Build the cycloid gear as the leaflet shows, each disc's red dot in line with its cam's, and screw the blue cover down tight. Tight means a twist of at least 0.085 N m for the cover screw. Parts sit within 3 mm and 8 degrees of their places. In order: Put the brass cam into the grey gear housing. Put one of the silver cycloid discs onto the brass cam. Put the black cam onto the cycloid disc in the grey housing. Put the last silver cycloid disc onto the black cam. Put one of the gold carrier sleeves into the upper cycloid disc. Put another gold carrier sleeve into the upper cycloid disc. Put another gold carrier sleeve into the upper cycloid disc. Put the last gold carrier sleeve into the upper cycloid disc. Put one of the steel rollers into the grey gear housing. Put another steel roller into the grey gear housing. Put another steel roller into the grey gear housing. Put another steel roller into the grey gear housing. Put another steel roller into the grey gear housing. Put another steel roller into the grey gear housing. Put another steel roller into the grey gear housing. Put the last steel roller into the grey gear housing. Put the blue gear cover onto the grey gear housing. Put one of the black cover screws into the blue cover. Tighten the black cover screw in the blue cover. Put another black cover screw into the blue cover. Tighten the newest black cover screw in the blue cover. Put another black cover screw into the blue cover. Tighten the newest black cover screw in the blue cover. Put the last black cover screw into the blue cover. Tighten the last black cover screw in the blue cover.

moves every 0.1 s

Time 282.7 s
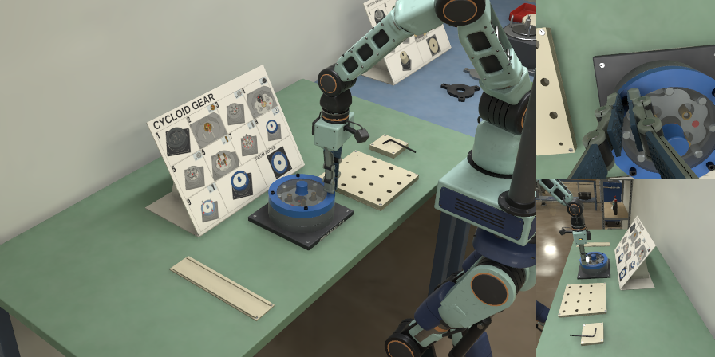C533 R537744616500600499450499414009e589614579

hold
hold
hold
hold
R500493500500499500540e504499496
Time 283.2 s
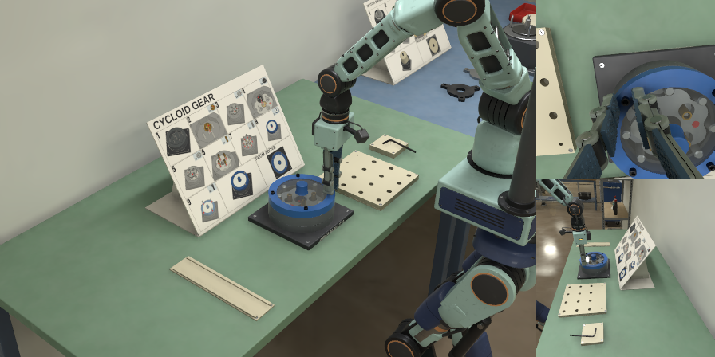C533 R537744616500600499450499414019e589614579

R500485500500496500540e508498491
R499476499500485500540e514496491
R499472497500473500540e519490500
R498475490500460500540
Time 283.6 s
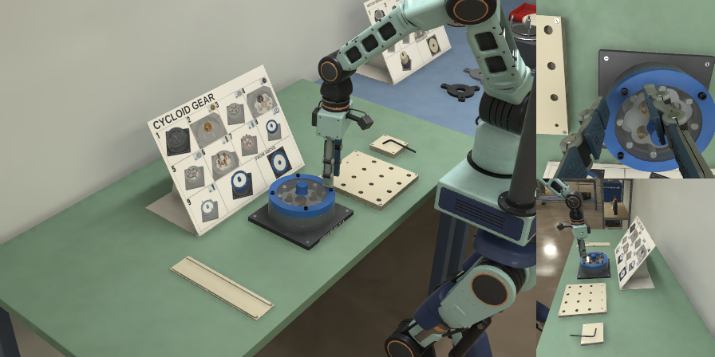C533 R537735615499600499469499405050e595611577

R496481481500448500540
R494487475501444500540
R494490473500443500540
R494491472500442499540
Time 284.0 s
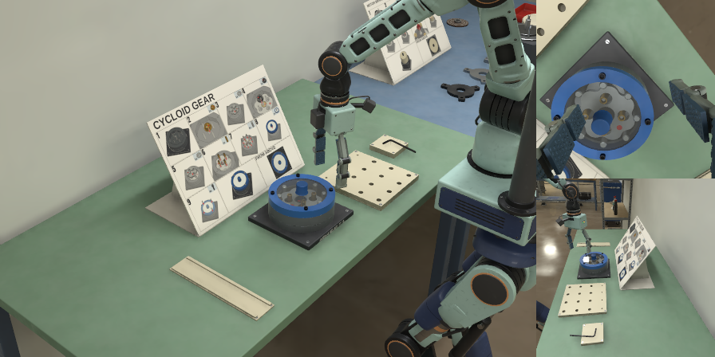C533 R535728606499600499549500413107e602606583

R494491472500442500531
R494490471500442500500
R495490472499442500500
R495492475499448500500
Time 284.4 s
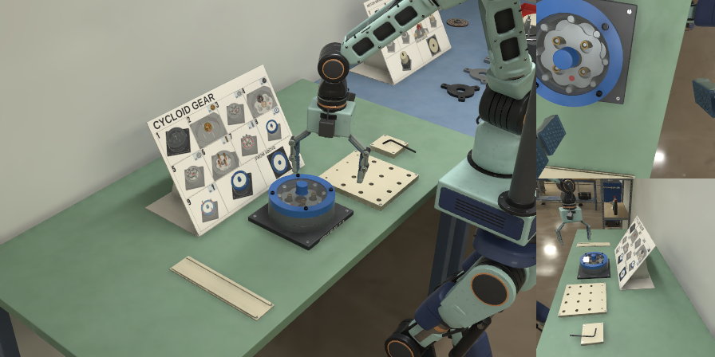C533 R533724594500600500598500481138e604604587

R495494478500455500500
R496495483500467500500
R498497490500479500500
R500498496499490500500
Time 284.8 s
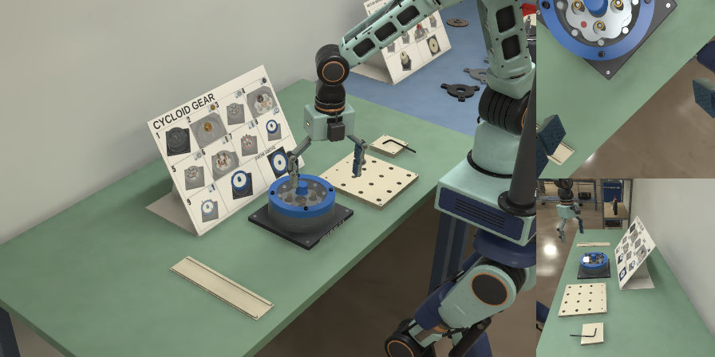C533 R531722586500600500594500533138e604604588

R500499499
hold
hold
hold
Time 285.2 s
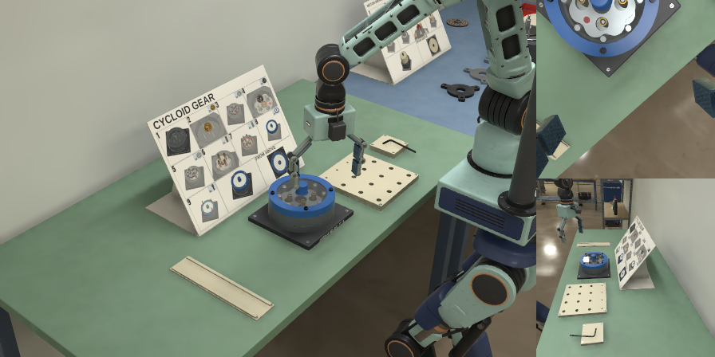C533 R531722586500600499594501535138e605604588

hold
hold
hold
hold
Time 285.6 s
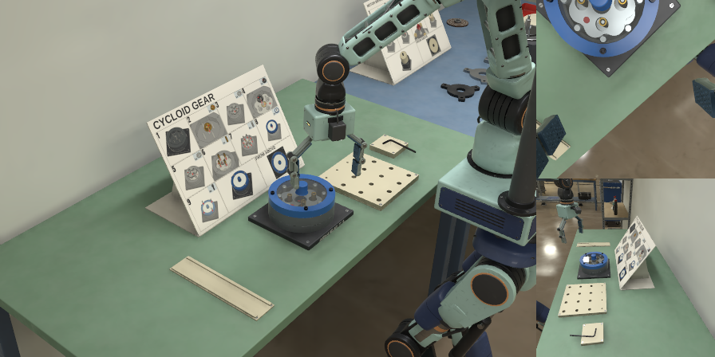C533 R531722586500600499594501535138e605604588

hold
hold
hold
hold
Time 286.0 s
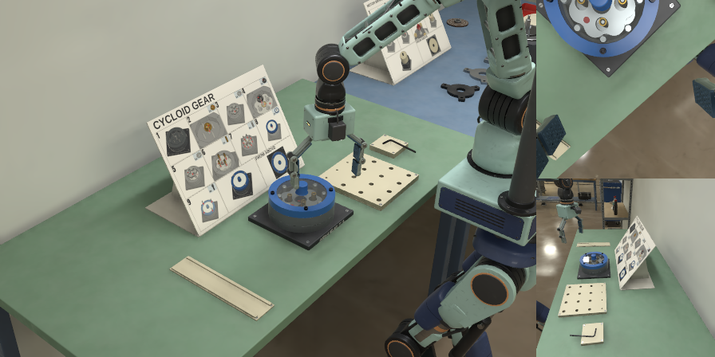C533 R531722586500600499594501535138e605604588

done
